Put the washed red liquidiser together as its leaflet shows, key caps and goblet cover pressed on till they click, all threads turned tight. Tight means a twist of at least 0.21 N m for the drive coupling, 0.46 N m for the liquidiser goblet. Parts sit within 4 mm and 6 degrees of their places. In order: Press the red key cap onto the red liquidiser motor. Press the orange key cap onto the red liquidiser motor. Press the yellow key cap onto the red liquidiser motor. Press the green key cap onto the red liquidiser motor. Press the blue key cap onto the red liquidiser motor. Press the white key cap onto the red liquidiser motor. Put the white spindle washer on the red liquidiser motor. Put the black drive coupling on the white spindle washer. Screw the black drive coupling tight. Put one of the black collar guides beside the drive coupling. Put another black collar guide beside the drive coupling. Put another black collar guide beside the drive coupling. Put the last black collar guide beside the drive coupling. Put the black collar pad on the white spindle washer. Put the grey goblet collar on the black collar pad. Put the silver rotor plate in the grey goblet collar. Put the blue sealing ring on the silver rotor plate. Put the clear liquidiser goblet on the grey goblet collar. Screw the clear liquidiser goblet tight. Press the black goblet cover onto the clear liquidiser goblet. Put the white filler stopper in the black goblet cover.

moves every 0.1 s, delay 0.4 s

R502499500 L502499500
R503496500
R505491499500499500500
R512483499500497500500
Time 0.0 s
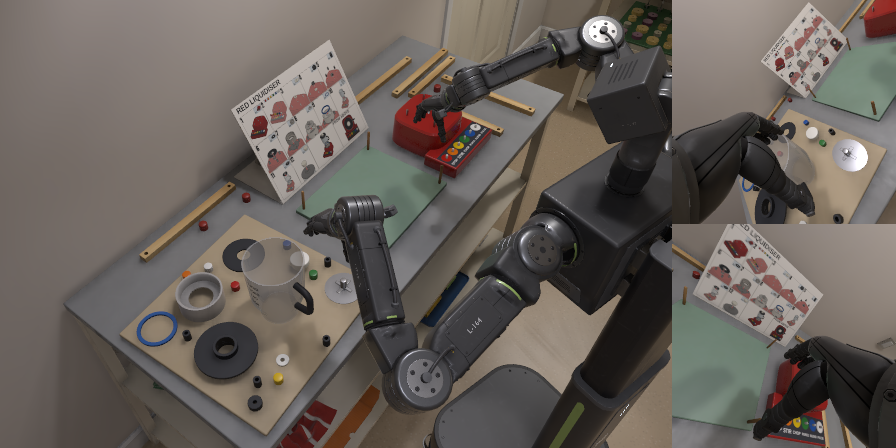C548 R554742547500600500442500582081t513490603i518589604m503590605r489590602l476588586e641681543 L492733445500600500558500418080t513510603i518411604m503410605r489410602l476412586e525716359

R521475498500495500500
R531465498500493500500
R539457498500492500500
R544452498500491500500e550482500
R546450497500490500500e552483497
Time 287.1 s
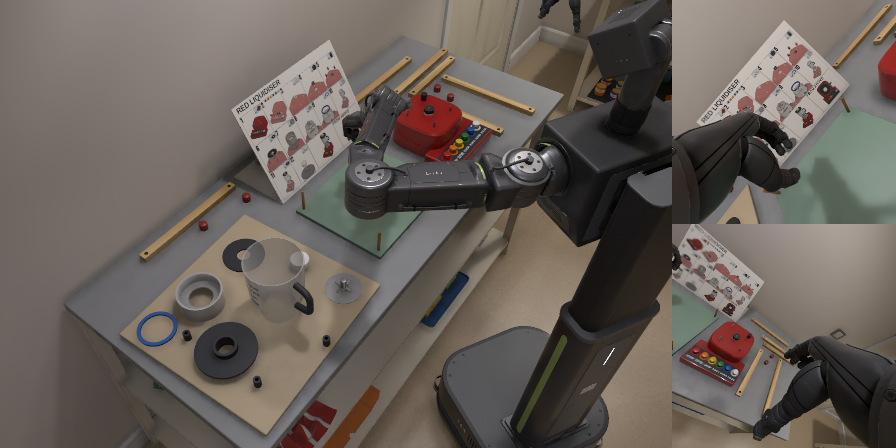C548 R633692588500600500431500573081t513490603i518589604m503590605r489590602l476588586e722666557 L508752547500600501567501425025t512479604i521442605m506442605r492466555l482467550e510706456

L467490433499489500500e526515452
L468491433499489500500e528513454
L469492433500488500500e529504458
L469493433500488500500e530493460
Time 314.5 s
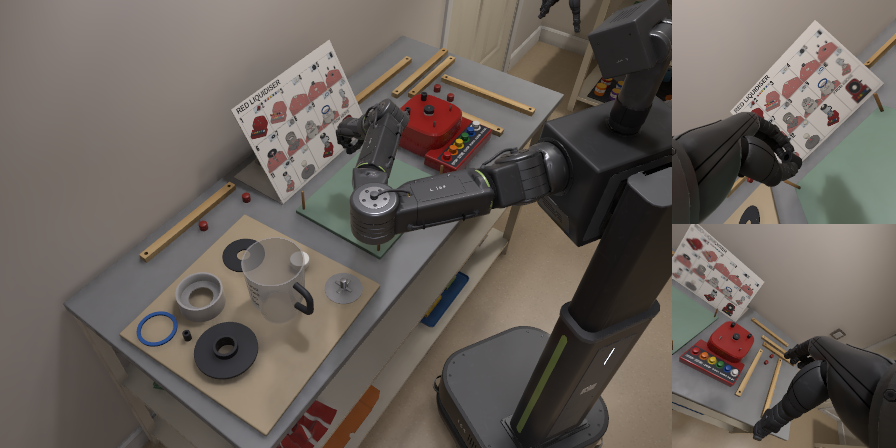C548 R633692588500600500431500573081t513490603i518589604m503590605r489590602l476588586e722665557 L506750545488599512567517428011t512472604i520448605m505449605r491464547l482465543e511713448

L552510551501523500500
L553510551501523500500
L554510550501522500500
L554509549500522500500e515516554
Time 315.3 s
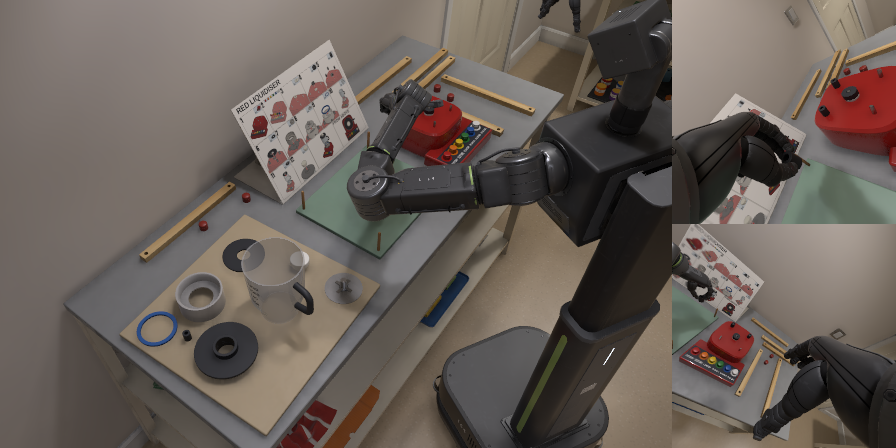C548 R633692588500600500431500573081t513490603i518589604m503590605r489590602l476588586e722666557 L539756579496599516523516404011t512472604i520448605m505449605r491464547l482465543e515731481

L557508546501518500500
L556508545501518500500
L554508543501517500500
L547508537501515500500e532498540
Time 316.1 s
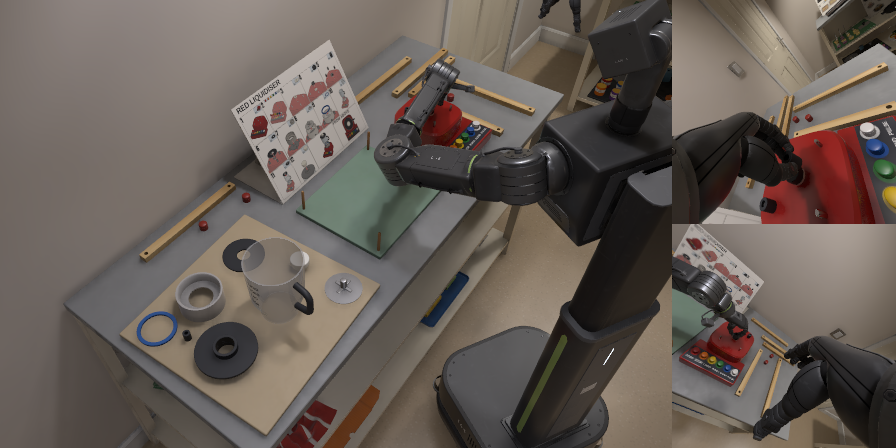C548 R633692588500600500431500573081t513490603i518589604m503590605r489590602l476588586e722666557 L572761607503599516484516403011t512472604i520448605m505449605r491464547l482465543e530736510

L501506499
hold
Lt502489497i500505499m500504498
hold
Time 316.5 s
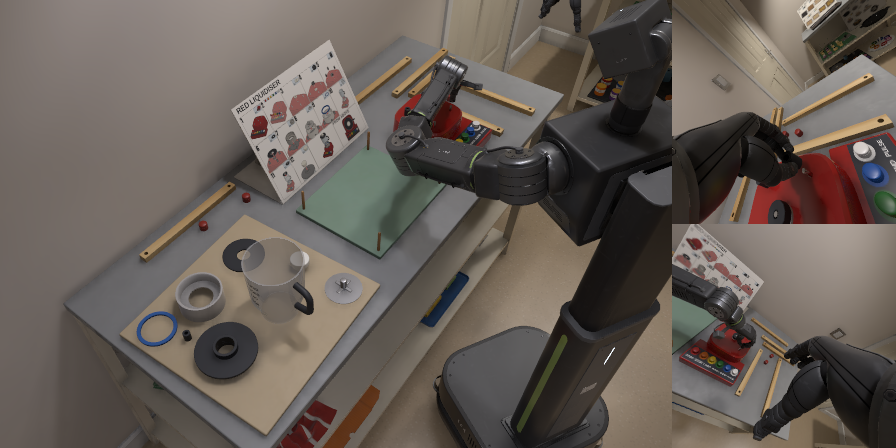C548 R634692588500600500431500573081t513490603i518589604m503590605r489590602l476588586e722666557 L581765613504599516475517405011t512472604i520448605m505449605r491464547l482465543e538736518

L499499499
L498501498
L497504497
L497507497
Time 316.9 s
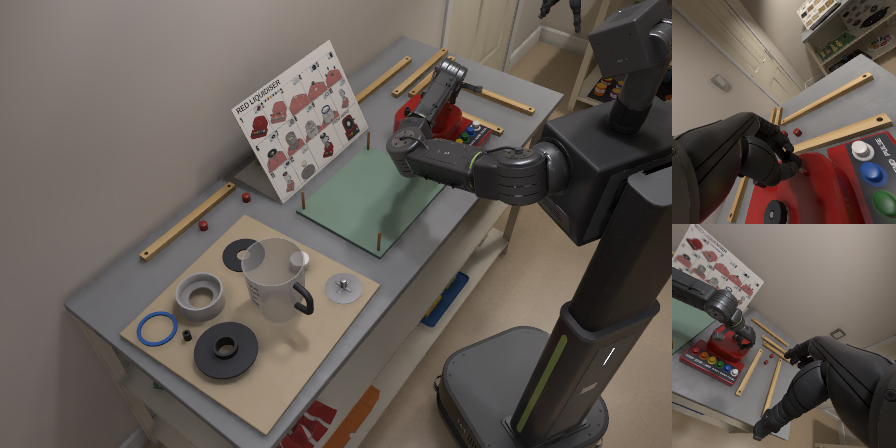C548 R633692588500600500431500573081t513490603i518589604m503590605r489590602l476588586e722666557 L581766613504599516475517405011t513472604i520448605m505449605r491464547l482465543e538736518

L498510497
L499511498
L500511498
L500511499
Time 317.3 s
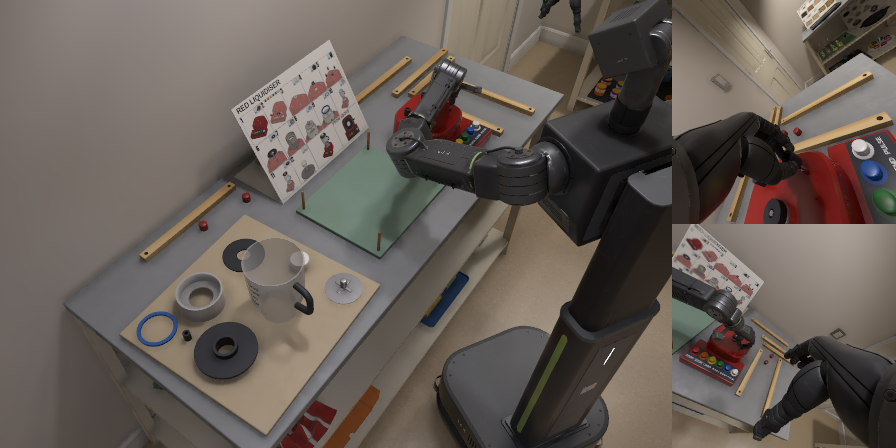C548 R633692588500600500431500573081t513490603i518589604m503590605r489590602l476588586e722666557 L580767613504599517475517405010t514471604i521448605m505449605r491464547l482465543e538737517

L500511499
L500509499
hold
hold
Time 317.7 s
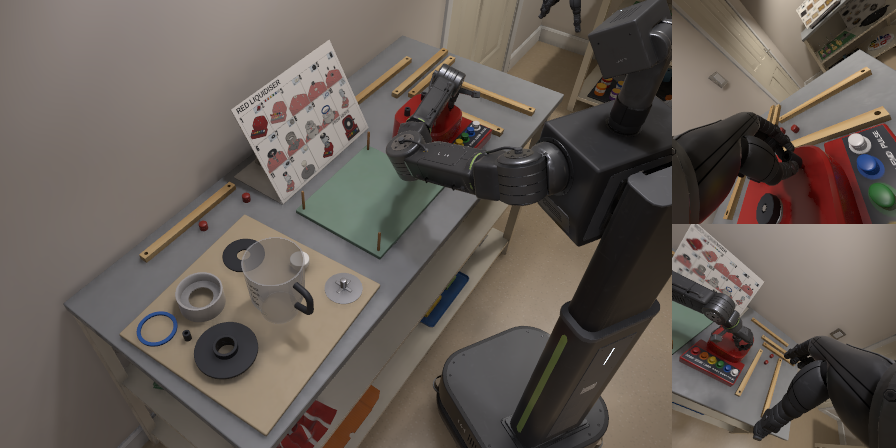C548 R633692588500600500431500573081t513490603i518589604m503590605r489590602l476588586e722666557 L580771613504599516475517405010t514471604i521448605m505449605r491464547l482465543e538739516

Lt500491497i498507498
hold
hold
Lt500495498i500503499m500502499
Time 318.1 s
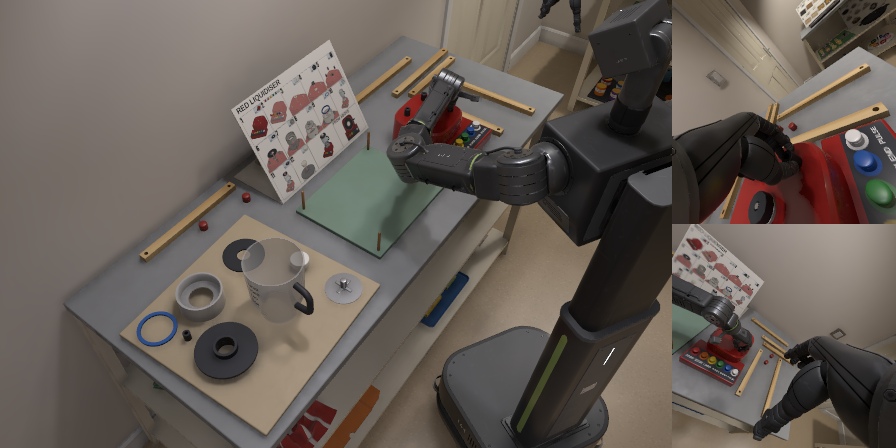C548 R633692588500600500431500573081t513490603i518589604m503590605r489590602l476588586e722666557 L580773613504599517475517405010t514471604i521448605m505449605r491464547l482465543e538740516

Lt500499500i501500500m500500501
Lt500501500i500499500m500499500
Lt500502500i500498500m500498500
Lt500502500i500498500m500498499
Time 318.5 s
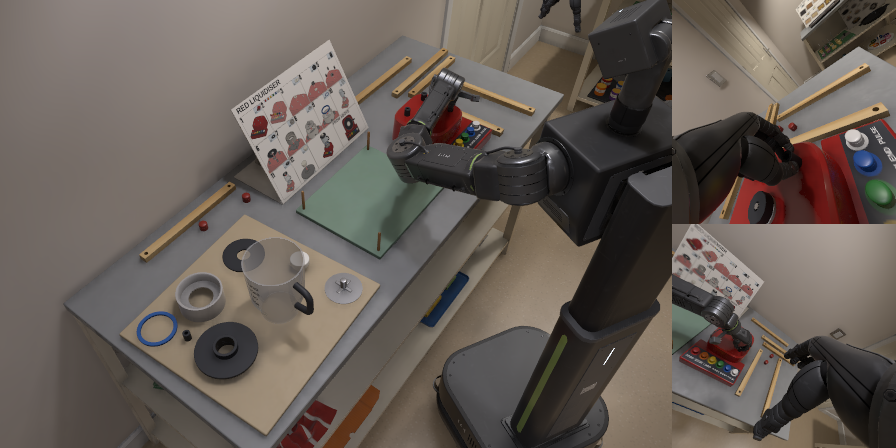C548 R633692588500600500431500573081t513490603i518589604m503590605r489590602l476588586e722666557 L580773613504599517475517405011t514472604i520448605m505449604r491464547l482465543e539740516

Lt500503500i500497500m500497500
Lt500506500i500496500m500495500r500501503l500501503
Li499497500
Lt499504500r500501506l500502505
Lr500501504l500501503
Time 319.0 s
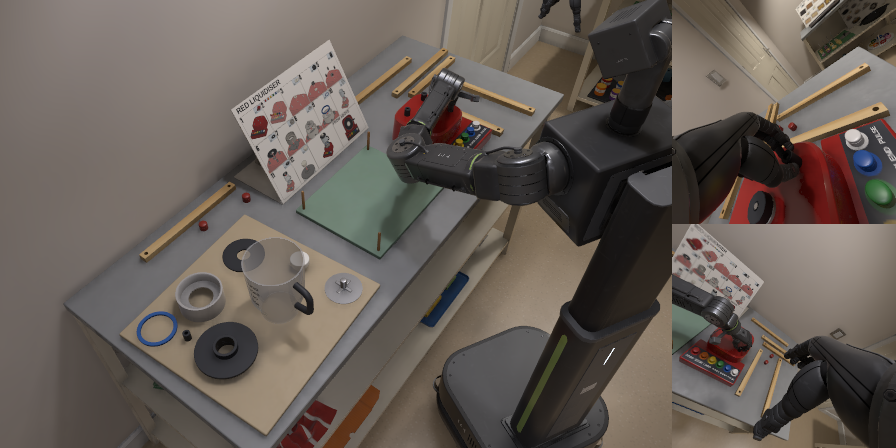C548 R633692588500600500431500573081t513490603i518589604m503590605r489590602l476588586e722666557 L580773613504599516475517405015t513474604i521445606m505446604r491464547l482465543e539740516

L500496499r500500503l500500503
L500490499r500500502l501500501
L500482499l501500501
L500475499r500500502l501500501
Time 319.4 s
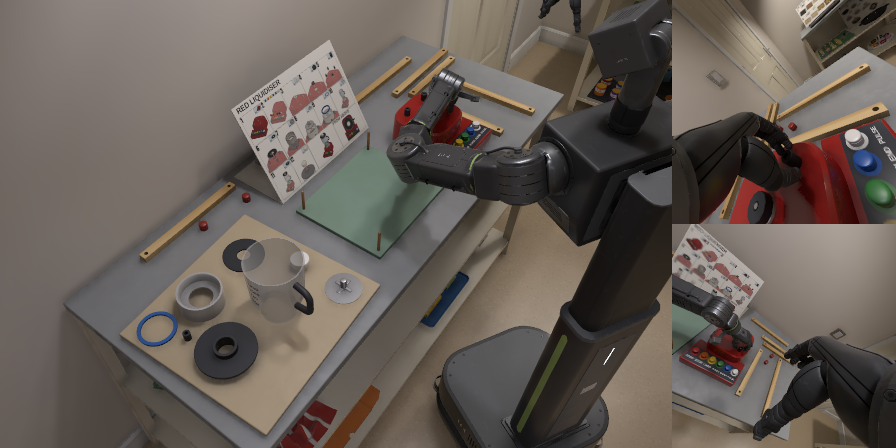C548 R633692588500600500431500573081t513490603i518589604m503590605r489590602l476588586e722666557 L580773613504599517475517405025t513480604i520442606m505442605r491466552l481467547e538740516

L500473499l500500501
L500476499l500500501
L500483498r500501501
L500490498
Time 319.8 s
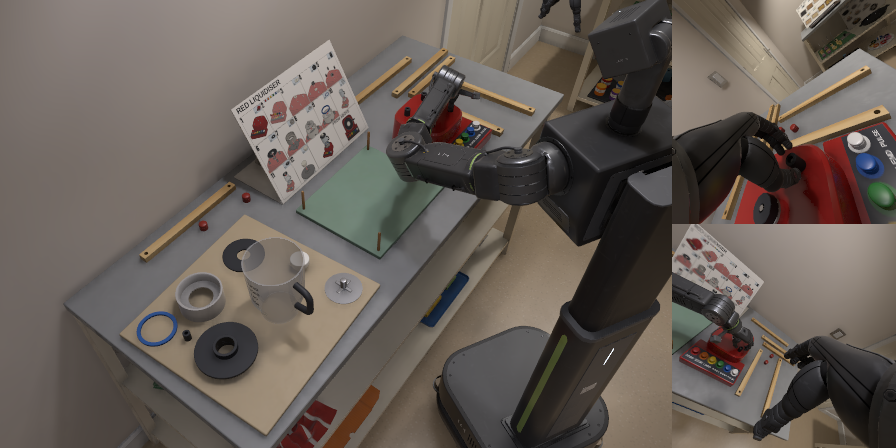C548 R633692588500600500431500573081t513490603i518589604m503590605r489590602l476588586e722666557 L580770613504599517475517405025t513480604i520442606m505442605r491466554l482467549e538739516

hold
hold
hold
hold
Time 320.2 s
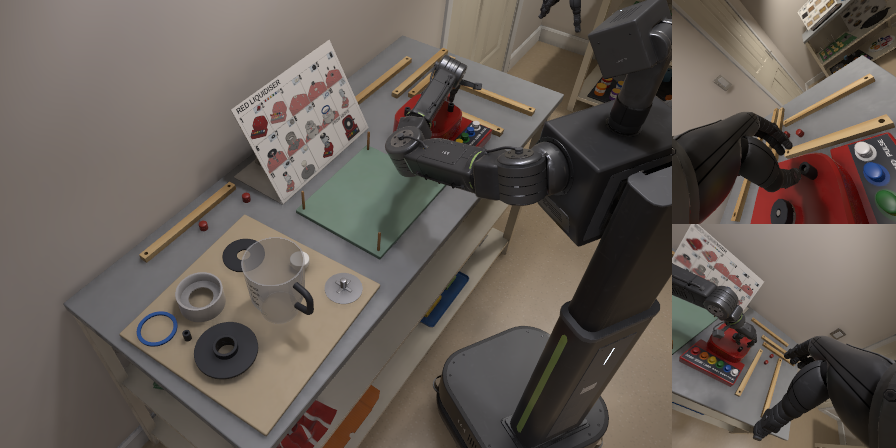C548 R633692588500600500431500573081t513490603i518589604m503590605r489590602l476588586e722666557 L580763613504599517475517405025t513480604i520442606m505442605r491466556l482467550e537736518

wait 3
L499500498
hold
hold
L500499499
hold
B499501499
B495506494
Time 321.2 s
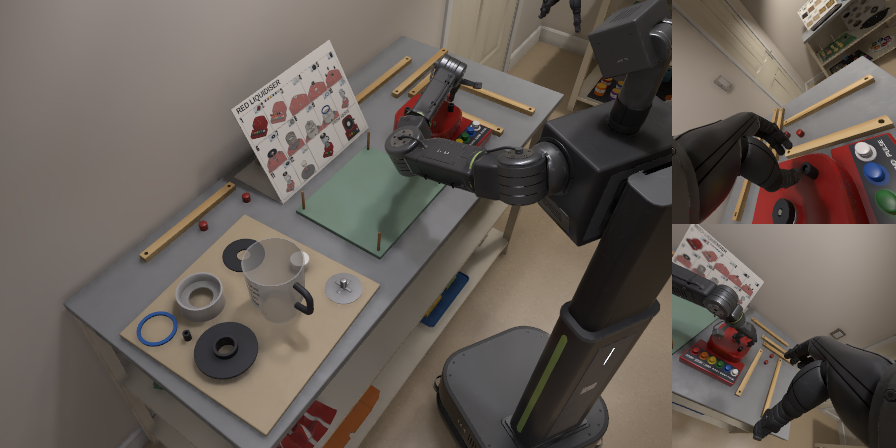C548 R633692588500600500431500573081t513490603i518589604m503590605r489590602l476588586e722666557 L580763612504599517475517405025t513480604i520442606m505442605r491466556l482467550e537735517

L500499498 B488516484
B479528472
B471539462
B466547455
B463551450
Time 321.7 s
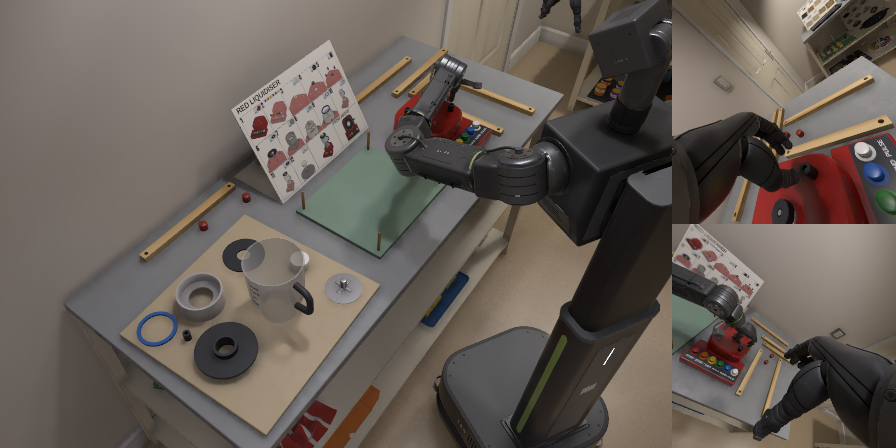C548 R634693587500600500432500573081t513490603i518589604m503590605r489590602l476588586e722666552 L581763612504599516474517405025t513480604i520442606m505442605r491466556l482467550e536735516

B463551450
B465548453
B470542459
B477532468
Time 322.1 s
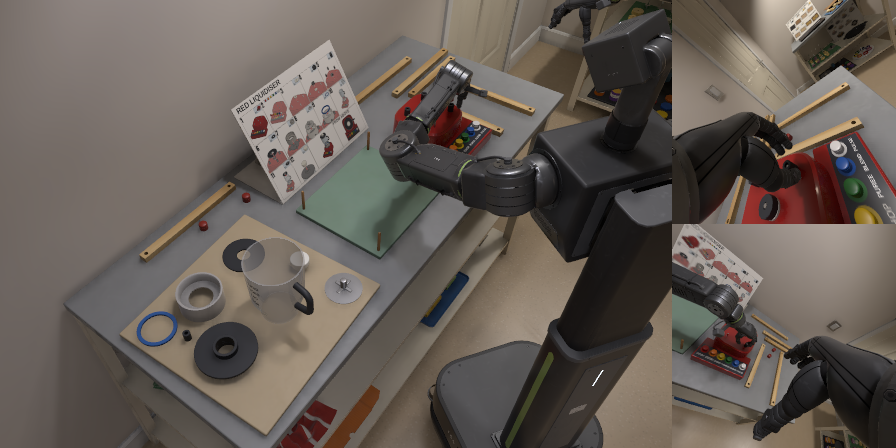C548 R636692568500600500441500580081t513490603i518589604m503590605r489590602l476588586e720665523 L586762600506599516464517408025t513480604i520442606m505442605r491466556l482467550e531735510

B485520479
B493509491
hold
hold
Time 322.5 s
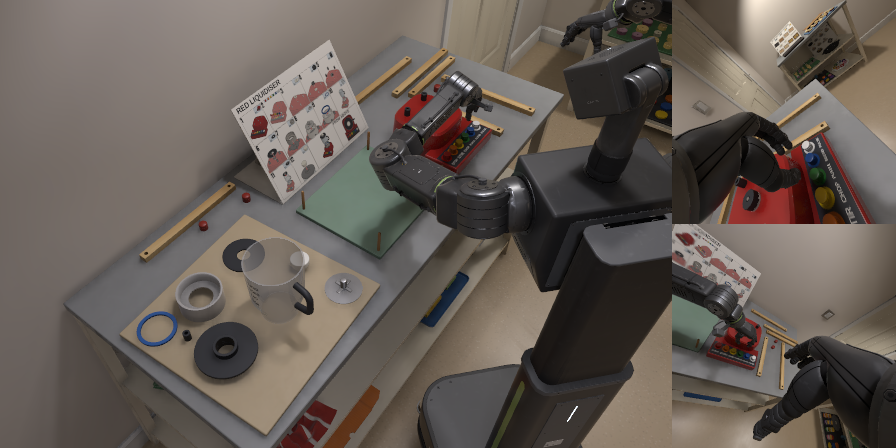C548 R636692551500600500450500587081t513490603i518589604m503590605r489590602l476588586e716666501 L590762588508599515454517413025t513480604i520442606m505442605r491466556l482467550e527735506

hold
hold
hold
hold
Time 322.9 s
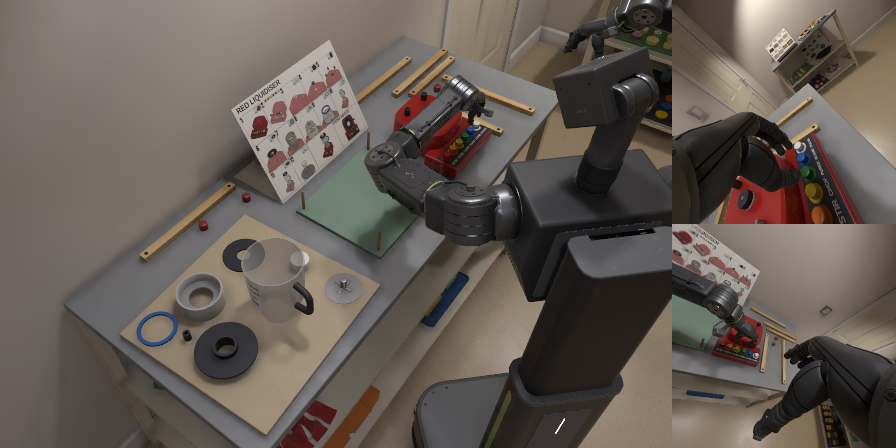C548 R636692546500600500454500589081t513490603i518589604m503590605r489590602l476588586e713666492 L591763584508599515450517415025t513480604i520442606m505442605r491466556l482467550e525735504

hold
hold
hold
hold
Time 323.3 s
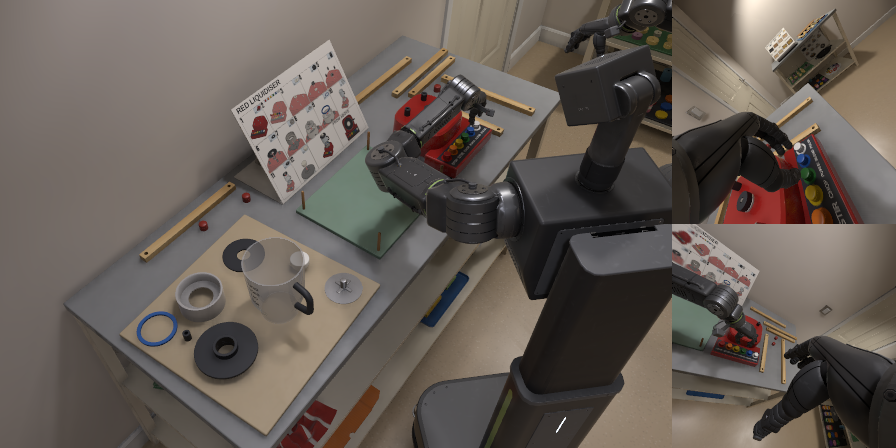C548 R636692546500600500454500589081t513490603i518589604m503590605r489590602l476588586e714666492 L591762584508599515450517415025t513480604i520442606m505442605r491466556l482467550e525735504

Lt500501501i500499500m500499501
L495497496500499500500t500503501i500497500m500497501
L489495493500498500500t500503500
L475494487500495500500m500498500
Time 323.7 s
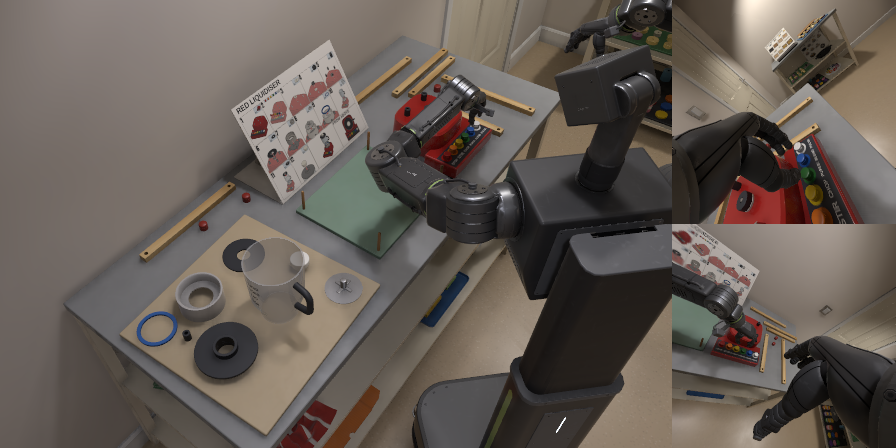C548 R636693546500600500454500589081t513490603i518589604m503590605r489590602l476588586e713666492 L591763584508599515450517415025t513480604i520442606m505442605r491466556l482467550e525735504

L462494480499493500500
L448494472499490500500
L440494468498489500500
L435495465498487501500
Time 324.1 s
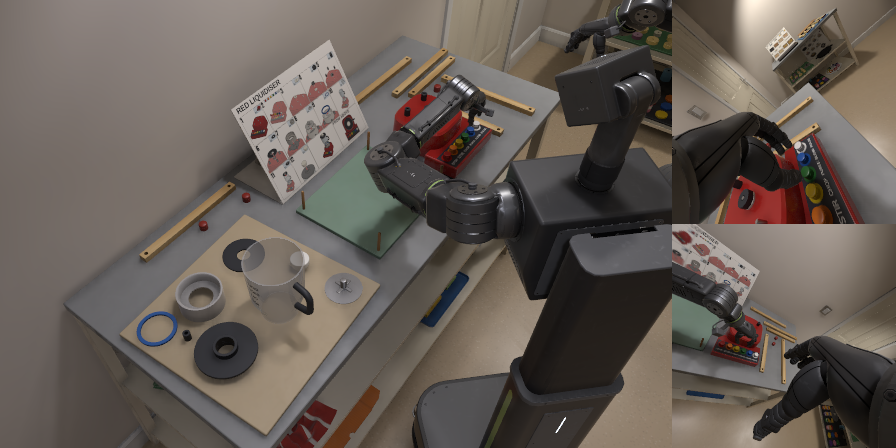C548 R636692546500600500454500589081t513490603i518589604m503590605r489590602l476588586e713666492 L590762583508599515451517414031t512482605i520439606m505439606r491466556l482467550e522735503

L434495465498487501500
L434496464498487501500e457488455
L434495464498487501500
L434495464498487501500
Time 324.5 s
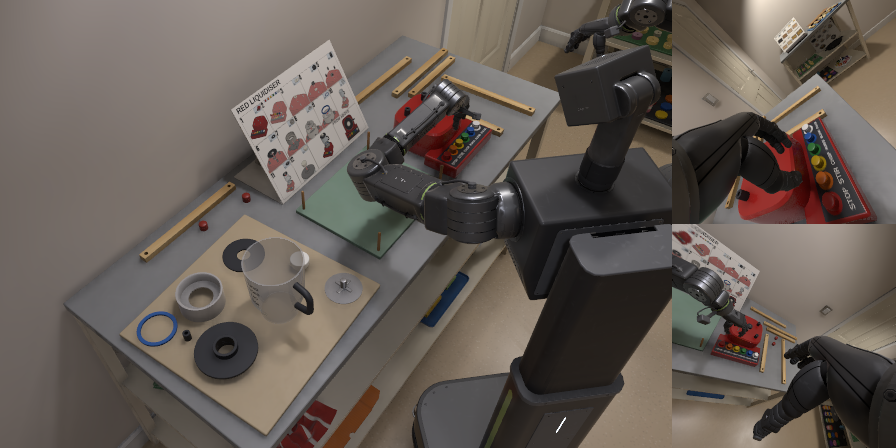C548 R636692546500600500454500589081t513490603i518589604m503590605r489590602l476588586e714666492 L576760577507599515459517410032t512483604i520439606m505438605r491466556l482467550e512736496

L434495464498487500500
L435496463498487500500
L435496463498486500500
L435496462498486500500
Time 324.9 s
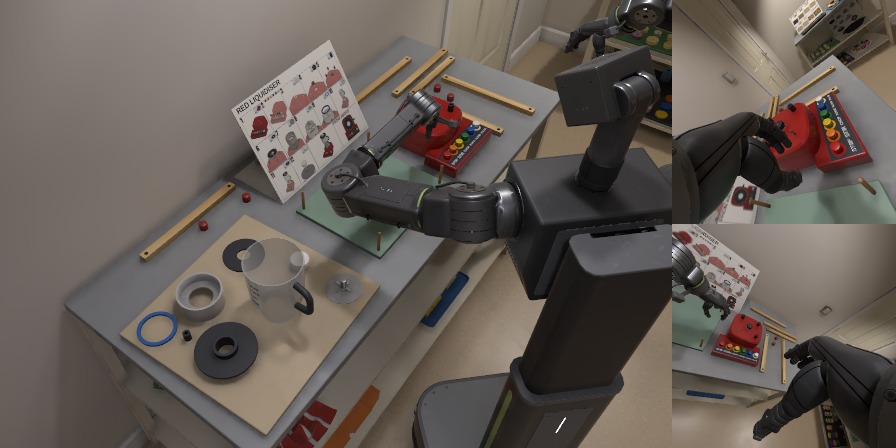C548 R636692546500600500454500589081t513490603i518589604m503590605r489590602l476588586e714666492 L552759564504599514474515404032t512483604i520439606m505438605r491466556l482467550e495732477

L435496462497486501500
L435496462498486500500
L436497462498486500500
L437497461498486500500
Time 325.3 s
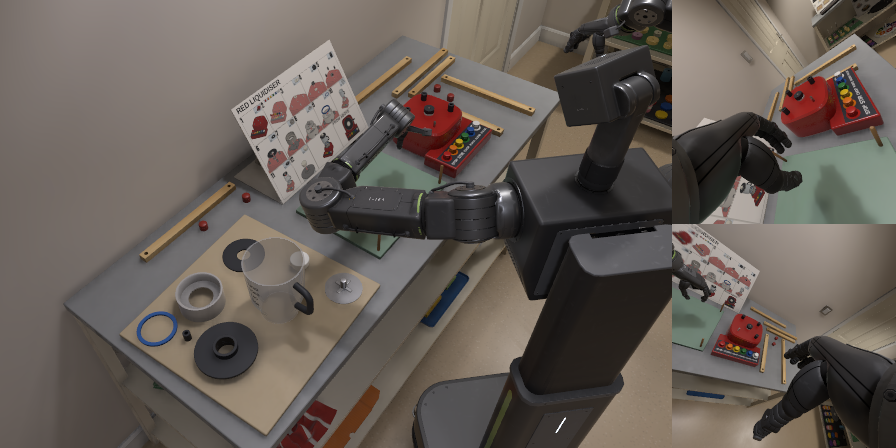C548 R636692546500600500454500589081t513490603i518589604m503590605r489590602l476588586e713666492 L531758553502599513489513402032t512483604i520439606m505438605r491466556l482467550e485724460

L437497460498486500500
L438498459498485500500
L438498459498485500500e506465458
L439500458498485500500e509467463
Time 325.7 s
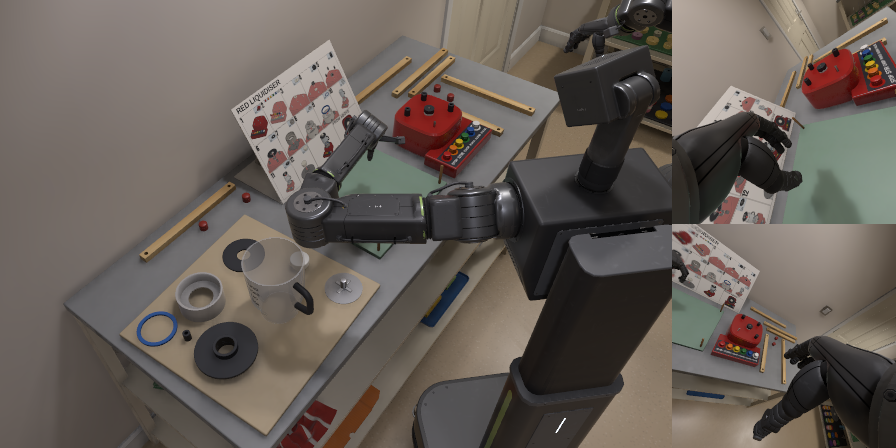C548 R636692546500600500454500589081t513490603i518589604m503590605r489590602l476588586e713666492 L510757541500599511504511401032t512483604i520439606m505438605r491466556l482467550e481712442

L440500457498485500500e510471466
L440502456498485500500
L441502455498484500500
L442503454498484500500
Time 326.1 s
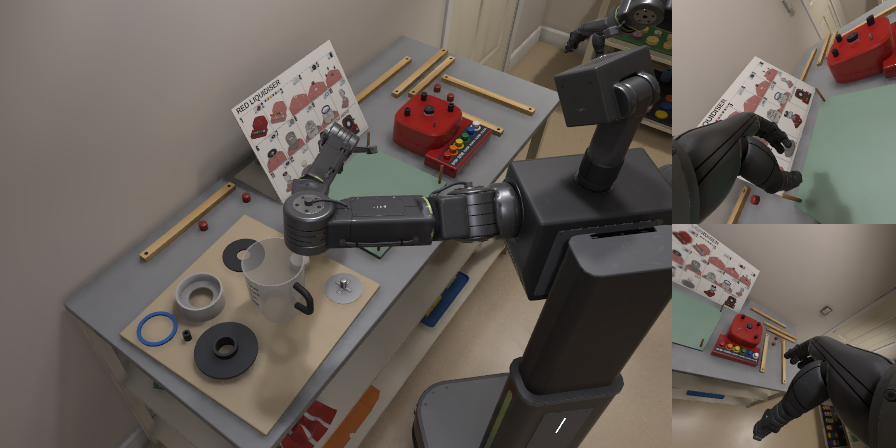C548 R636692546500600500454500589081t513490603i518589604m503590605r489590602l476588586e713666492 L490757529499600509520509402032t512483604i520439606m505438605r491466556l482467550e482700428

L443503453498484500500
L444504452498484500500
L445506450498483500500
L447508448499483500500
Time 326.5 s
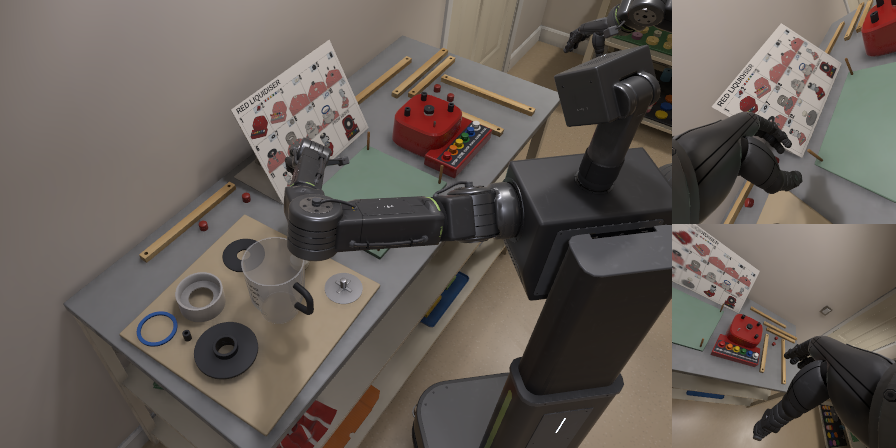C548 R636692546500600500454500589081t513490603i518589604m503590605r489590602l476588586e713665492 L473757517498600507534508406032t512483604i520439606m505438605r491466556l482467550e485693420

L449509446499483500500
L452510444499483500500
L454511443498483500500
L457512441498482499500
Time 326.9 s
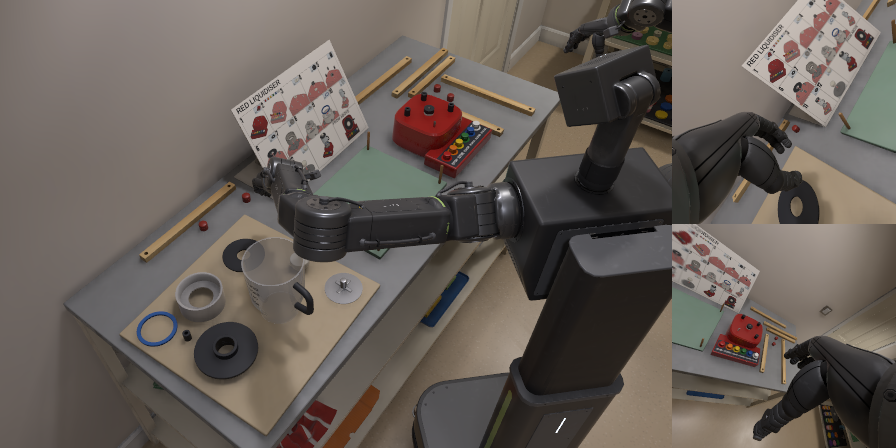C548 R636692546500600500454500589081t513490603i518589604m503590605r489590602l476588586e713665492 L452759500498600505553505415032t512483604i520439606m505438605r491466556l482467550e489686413

L459513440498483499500
L461515438499483499500
L463516437499483500500
L465517436499483500500
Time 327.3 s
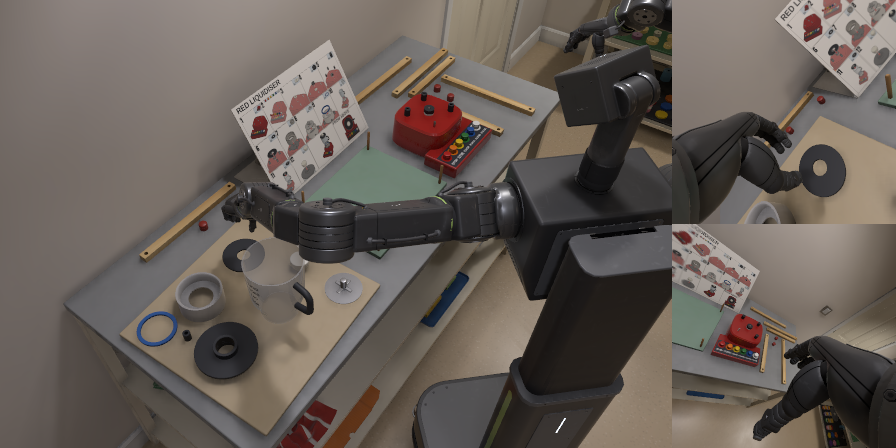C548 R636692546500600500454500589081t513490603i518589604m503590605r489590602l476588586e713665492 L436763483498600503568504426032t512483604i520439606m505438605r491466556l482467550e491685410

L467518437499483500500
L471518442499484499500
L475517449499486499500
L481513461499489499500
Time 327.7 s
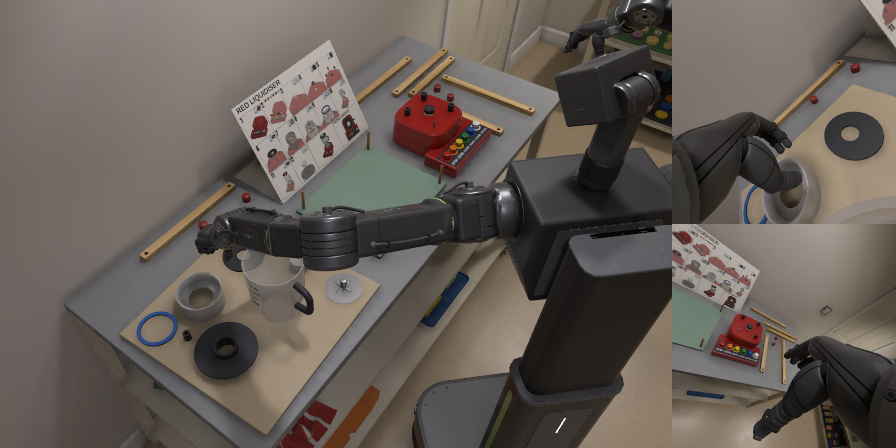C548 R636692546500600500454500589081t513490603i518589604m503590605r489590602l476588586e713665492 L423768463499600502580502441032t512483604i520439606m505438605r491466556l482467550e491688406

L486510472499492500500
L492505484
hold
hold
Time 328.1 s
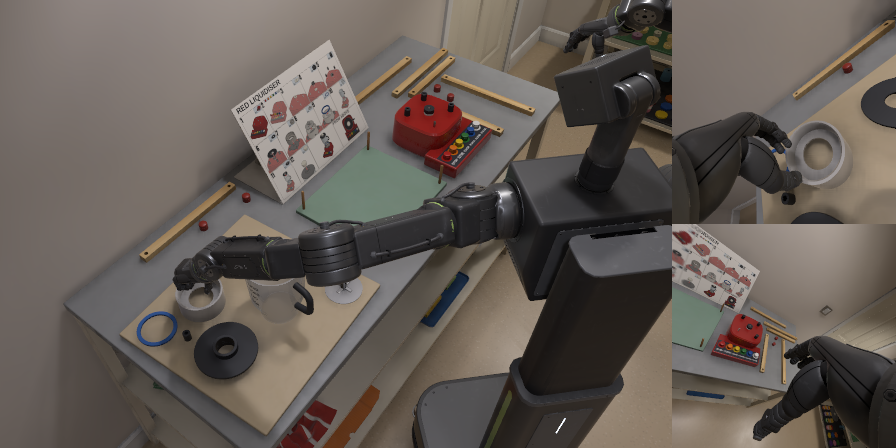C548 R636692546500600500454500589081t513490603i518589604m503590605r489590602l476588586e713665492 L414774447500600502589501454032t512483604i520439606m505438605r491466556l482467550e491693404

hold
L501499499
hold
hold
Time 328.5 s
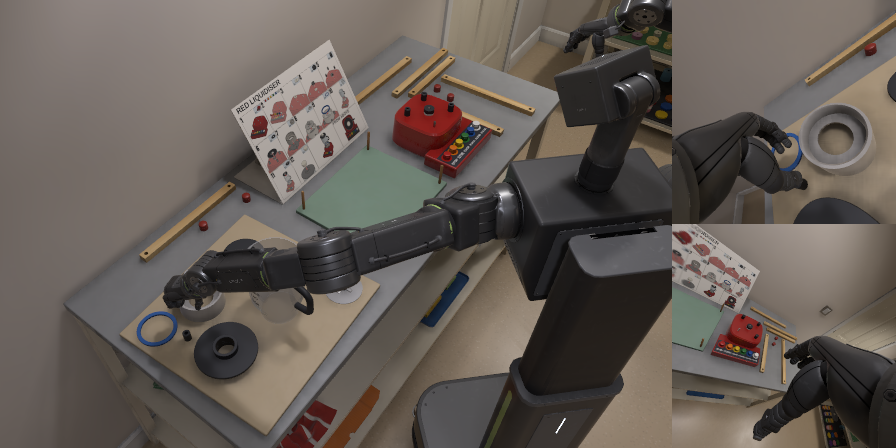C548 R636692546500600500454500589081t513490603i518589604m503590605r489590602l476588586e713665492 L410776440500600501592500460032t512483604i520439606m505438605r491466556l482467550e491696404

hold
L502499499
L503499499
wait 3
L498501495500499500500
L496505490500498500500
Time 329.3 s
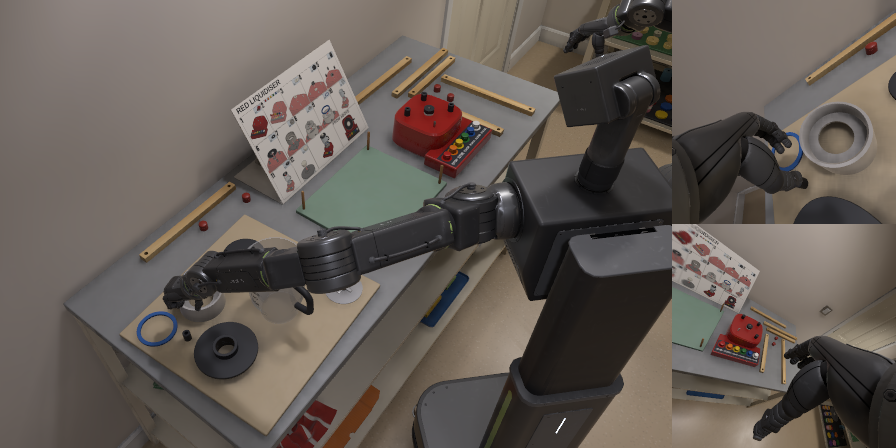C548 R636692546500600500454500589081t513490603i518589604m503590605r489590602l476588586e713665492 L410776440500600501592500460032t512483604i520439606m505438605r491466556l482467550e491696404

L492509483500496500500
L490513479500494500500
L491518481
L494522486499496500500
L498524493
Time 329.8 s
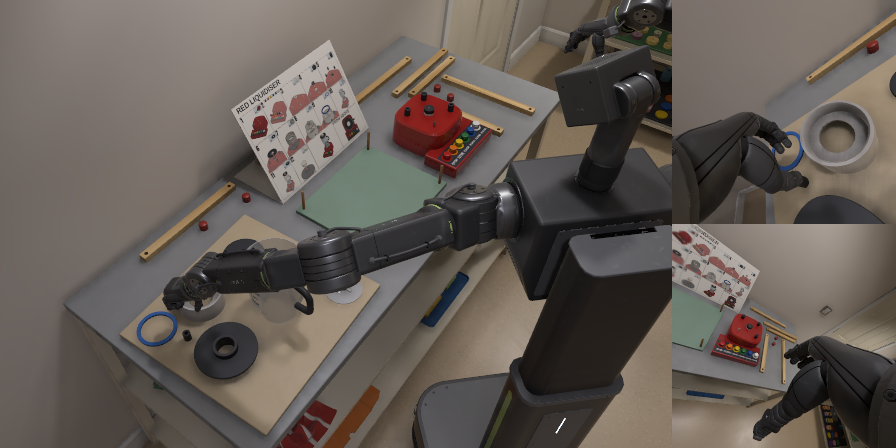C548 R636692546500600500454500589081t513490603i518589604m503590605r489590602l476588586e713665492 L410777438500600501592500461032t512483604i520439606m505438605r491466556l482467550e491698404

L500523497
L501517499
hold
hold
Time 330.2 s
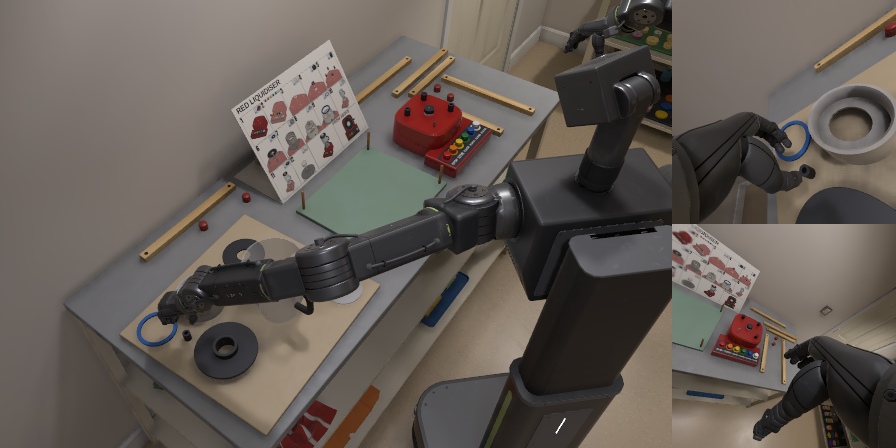C548 R636692546500600500454500589081t513490603i518589604m503590605r489590602l476588586e713665492 L407782433500600501594500466032t512483604i520439606m505438605r491466556l482467550e490702404

hold
hold
L501505500
L501512500
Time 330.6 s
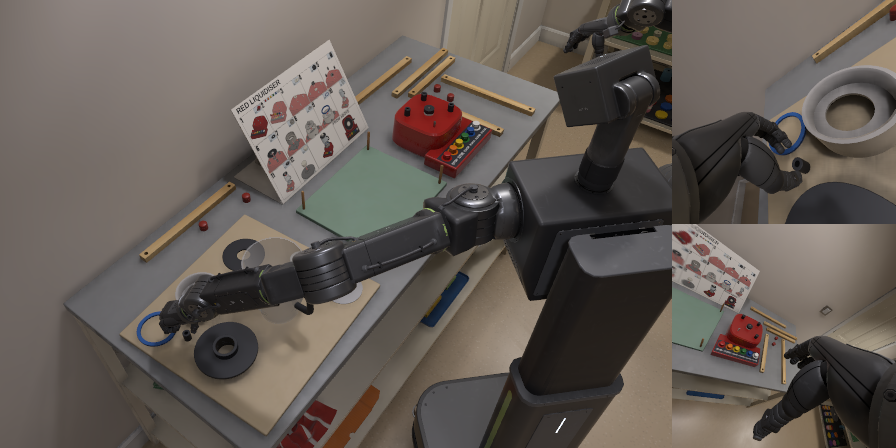C548 R636692546500600500454500589081t513490603i518589604m503590605r489590602l476588586e713665492 L406789432500600500594500467032t512483604i520439606m505438605r491466556l482467550e489706406

L501517500
L501517499
L501511499
L501505499
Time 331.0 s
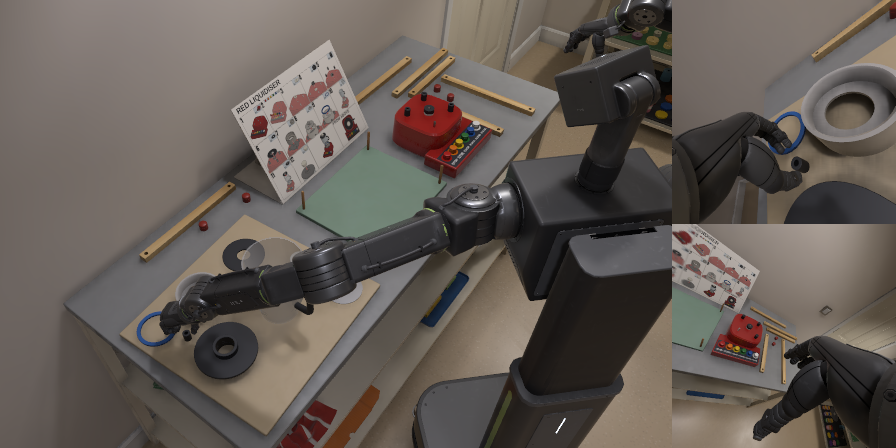C548 R636692546500600500454500589081t513490603i518589604m503590605r489590602l476588586e713665492 L406790432500600500594500466032t512483604i520439606m505438605r491466556l482467550e488707407

hold
hold
hold
Lt500494500i500507500m500506500
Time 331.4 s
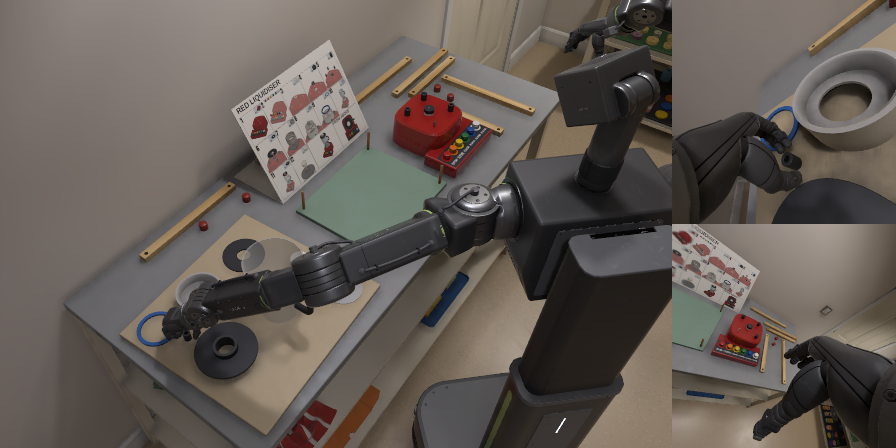C548 R636692546500600500454500589081t513490603i518589604m503590605r489590602l476588586e713665492 L406795432500600500594500467032t512483604i520439606m505438605r491466556l482467550e488710408

Lt500488500i500512500m500512500
Lt500496499i500503499m500502499r500500499
Lt501491498i499504498m500504498r500500498l500500499
Lt500498500i500503500m500504500r500499500l501500500
Lt500499501i500503501m500504501
Lt500504501i500503501m500498501r500500501l500500501
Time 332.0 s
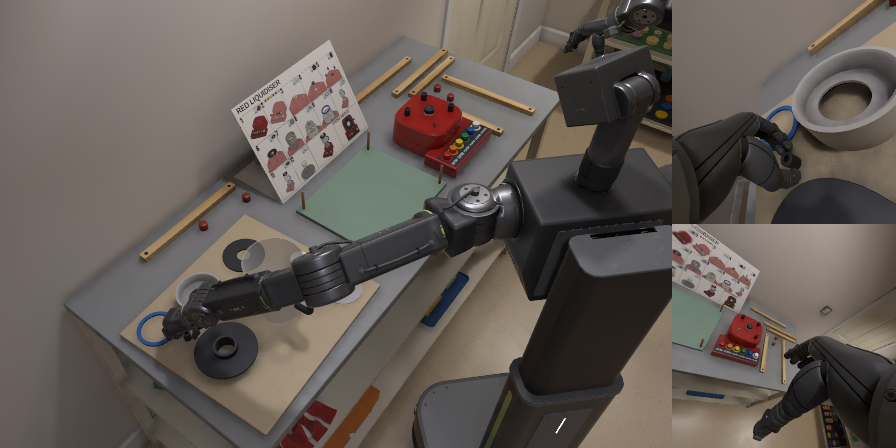C548 R636692546500600500454500589081t513490603i518589604m503590605r489590602l476588586e713665492 L406795432500600500594500467021t512478605i520445606m505444606r491466556l482467550e488711408

Lt500497499i500500499m500500499
Lt501493498i500501499m500503498r500500498l500500499
Lt501486496i499505498m499508497l501500498
L501494500r500500497
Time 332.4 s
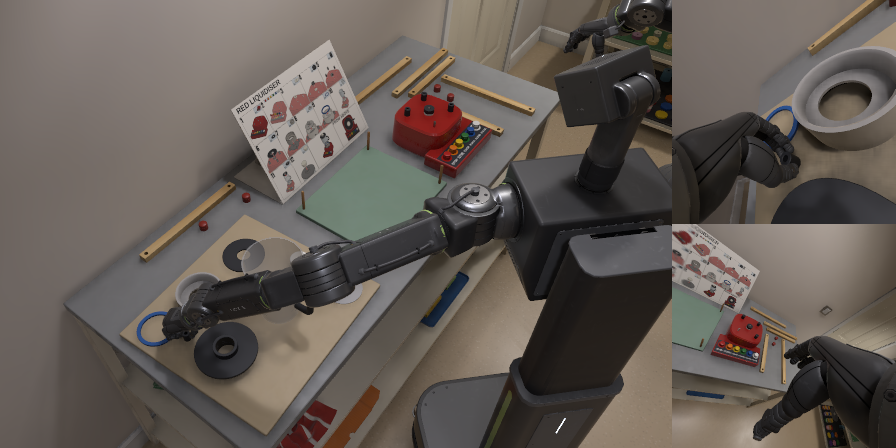C548 R636692546500600500454500589081t513490603i518589604m503590605r489590602l476588586e713665492 L406795432500600500594500467013t513475605i520449606m506448606r492466555l482467550e488711408

L501486500t500490497l501500498
L501475499m500507498r500500498l500500498
L501466499r500500498l500500498
L503462502500501500500t500494498i500502499m500505498r500500498l500500498
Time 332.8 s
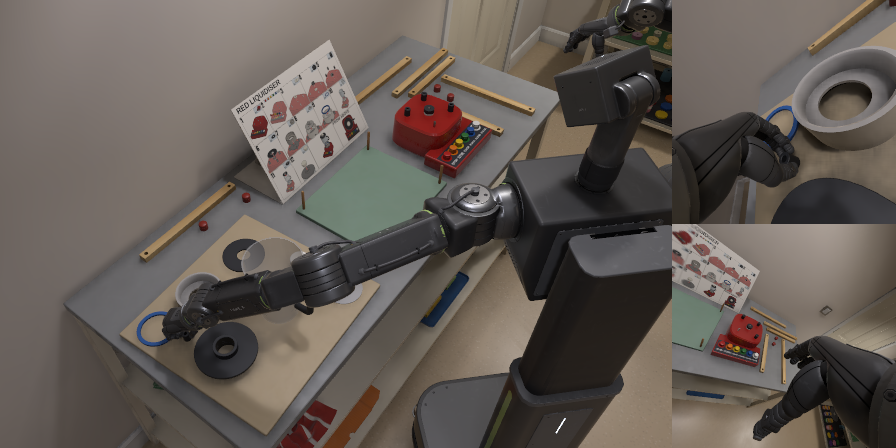C548 R636692546500600500454500589081t513490603i518589604m503590605r489590602l476588586e713665492 L406795432500600500594500467010t513472604i520450605m505448605r492466554l482467549e488710408

L506463508500503500500t500492498i500503499r500500498
L512466519501508500500t500491497m500506498r500500498l500499498
L520468534501513500500t500489497i499504499r500500498
L527471546501518500500r500499498l500499498
